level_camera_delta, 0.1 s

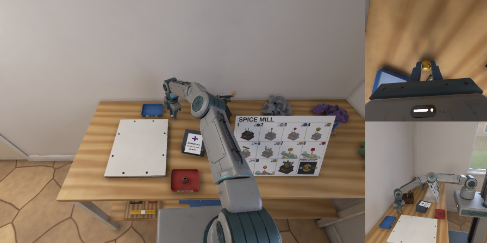R -59 778 736, 0 100 0, 57 0 -82, 25. Base. Head -3 49. Camera 801, 0 75 66, 100 0 0

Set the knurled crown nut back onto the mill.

R507459499500494500490 B500500500
